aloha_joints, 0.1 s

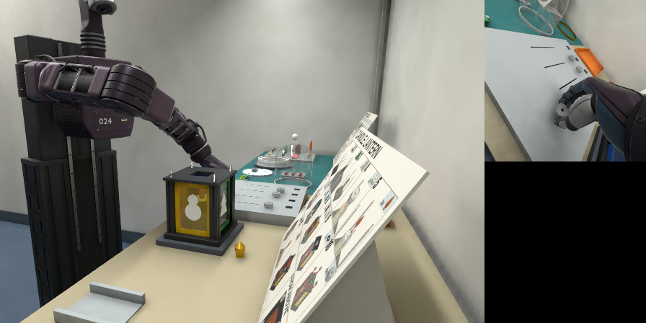R joints 88 2 -115 111 38 -64 94, 388 149 15, 0 0 -100, 82 57 0, 21, tips 13 22 105, 20 56 106, 5 56 105, -9 33 56, -18 33 50. Torso joints 641. Base. Camera 900 -563 287, -51 84 -20, 85 52 2
[1.541, 0.035, -2.015, 1.944, 0.664, -1.123, 1.648, 0.26, 0.013, 0.022, 0.105, 0.020, 0.056, 0.106, 0.005, 0.056, 0.105, -0.009, 0.033, 0.056, -0.018, 0.033, 0.050, 0.641, 0.000, 0.000, 0.000]

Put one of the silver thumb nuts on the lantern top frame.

[1.541, 0.035, -2.015, 1.944, 0.664, -1.123, 1.648, 0.06, 0.013, 0.021, 0.105, 0.020, 0.055, 0.106, 0.005, 0.051, 0.105, -0.009, 0.033, 0.055, -0.017, 0.033, 0.049, 0.641, 0.000, 0.000, 0.000]
